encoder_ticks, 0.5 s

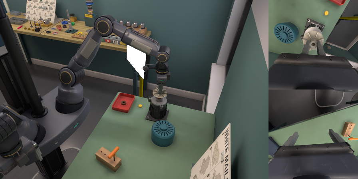R joints 2 -6 -1 117 -22 69 5, 317 -290 1081, 0 0 -100, 0 100 0, 110. L joints 13 29 -12 77 -14 67 10, 495 426 1025, 1 0 -100, -46 89 0, 25. Torso joints 548. Camera 841 -414 1751, -41 66 -63, 85 52 0
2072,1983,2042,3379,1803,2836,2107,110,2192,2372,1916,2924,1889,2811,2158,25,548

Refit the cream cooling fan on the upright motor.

2071,1984,2043,3377,1803,2838,2108,110,2205,2401,1914,2950,1891,2757,2158,1,547
